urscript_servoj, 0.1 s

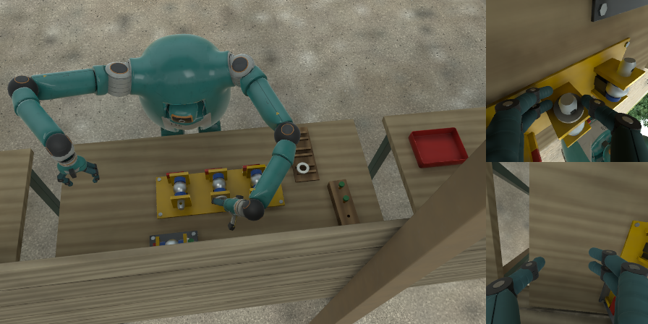R joints 120 99 -86 109 110 -95 -65, 424 -373 205, -1 0 -100, -19 98 0, 66, tips 0 -42 146, 12 41 147, -12 41 147. L joints 98 48 -78 64 -49 92 -74, 509 107 68, -47 -42 -78, -17 -82 55, 42, tips 0 30 145, 12 -29 147, -12 -30 147. Torso joints 437. Base. Camera 1164 75 1558, -48 8 -87, 12 99 2
servoj([2.0893, 1.7236, -1.5026, 1.8984, 1.9248, -1.6604, -1.1343]) # right
rq_move(122) # right
set_thumb([0.000, -0.042, 0.146]) # right
set_index([0.012, 0.041, 0.147]) # right
set_middle([-0.012, 0.041, 0.147]) # right
servoj([1.7141, 0.8420, -1.3542, 1.1137, -0.8633, 1.6046, -1.2841]) # left
rq_move(170) # left
set_thumb([0.000, 0.030, 0.145]) # left
set_index([0.012, -0.029, 0.147]) # left
set_middle([-0.012, -0.030, 0.147]) # left
set_torso([0.437])
set_base([0.000, 0.000, 0.0000])

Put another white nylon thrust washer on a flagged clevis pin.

rq_move(188) # left
set_thumb([0.000, 0.026, 0.145]) # left
set_index([0.012, -0.024, 0.147]) # left
set_middle([-0.012, -0.025, 0.147]) # left
set_base([0.000, 0.000, 0.0001])
